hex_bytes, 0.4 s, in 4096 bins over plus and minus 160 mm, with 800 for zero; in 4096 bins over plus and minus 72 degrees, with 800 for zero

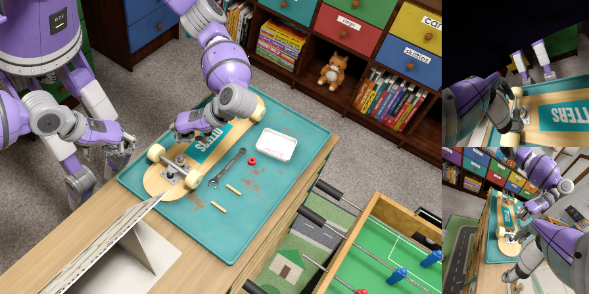R -198 789 566, 0 100 0, 92 0 40, 74, tips 15 2 124, 23 91 125, 6 91 125, -10 40 66. L -6 845 659, -1 100 0, 99 1 -16, 12, tips 17 -27 106, 17 -66 107, 6 -43 74, -10 -40 66. Base. Camera 967, 7 79 60, 100 -9 0

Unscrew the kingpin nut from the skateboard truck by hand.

80080080080080080039280080080080080080080080080080080080071C72B8C07F980ECC7DEF800800800800800800800800800800800800800800800
